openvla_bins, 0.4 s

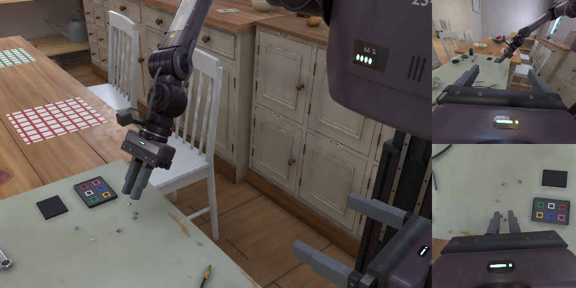R -179 100 865, -37 93 5, -75 -33 57, 18. L 143 101 504, -70 -29 66, 71 -38 59, 110. Camera 577, 0 -87 -49

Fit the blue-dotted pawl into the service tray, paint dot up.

129 138 134 128 128 128 43 128 128 128 128 128 128 255
